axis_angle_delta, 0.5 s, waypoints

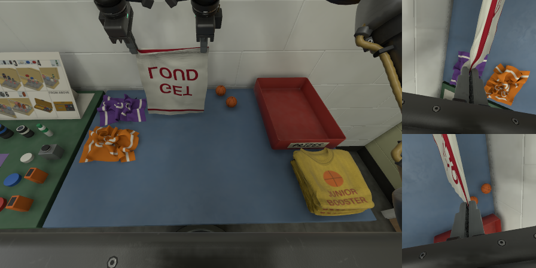R 657 -9 1163, 32 1 -95, 95 3 32, 3. L 651 214 1162, 32 1 -95, -95 -2 -32, 3. Base. Head 0 54. Camera 123 0 1429, 58 0 -81, 0 -100 0

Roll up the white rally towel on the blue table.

right position: 0.3 0.0 0.8; rotation: 0.05 -0.99 -0.14 1.5; gripper: 0.2
left position: 0.3 0.0 1.0; rotation: -0.13 -0.99 0.00 0.8; gripper: 0.5
base: 0.0 0.0 0.0
head: -0.1 0.0
